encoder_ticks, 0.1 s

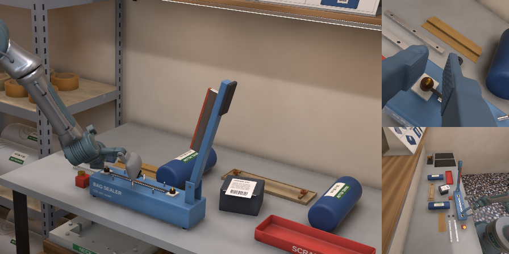R joints 59 17 132 98 53 28, 447 -316 121, 88 6 -47, 12 -99 10, 22. Torso joints 19. Base. Camera -1103 -1044 854, 90 27 -34, 31 -95 4
2719,2246,3552,3168,2646,2363,22,19,0,0,2048

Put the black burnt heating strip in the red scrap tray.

2718,2251,3554,3173,2646,2354,22,19,0,0,2048
